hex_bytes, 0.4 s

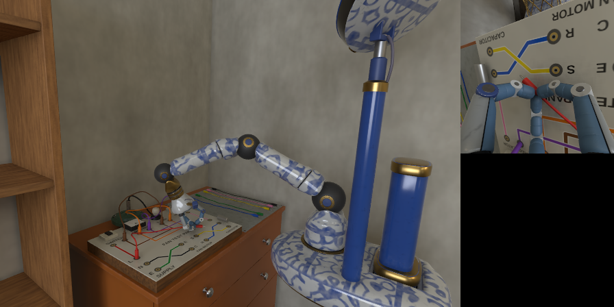R -120 479 995, 44 88 14, -85 47 -24, 5, tips 0 -13 129, 9 3 131, -9 3 131. Base. Camera 1439, 1 18 98, 100 -4 0

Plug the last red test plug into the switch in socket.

8418C947758E71C9C5FFF8008188007E77EF7F881A7F37F9800800800
